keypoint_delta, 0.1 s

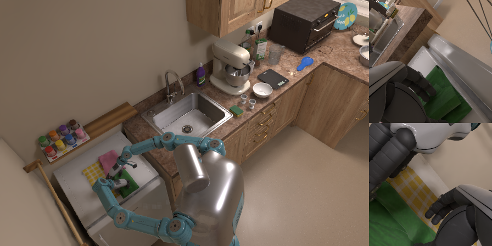R -548 1517 871, -20 98 1, -76 -15 -64, 45, tips 15 17 124, 21 77 125, 4 77 125. L -484 1516 787, -8 99 9, -78 -1 -63, 45, tips 15 -17 125, 21 -77 126, 4 -76 126. Base. Camera 2399, -5 75 66, 100 6 0

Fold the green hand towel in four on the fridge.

R502500498487502498483493492t500500500i500500500m500500500 L496502495498498499491502494t500500500i500500500m500500500 B500500500
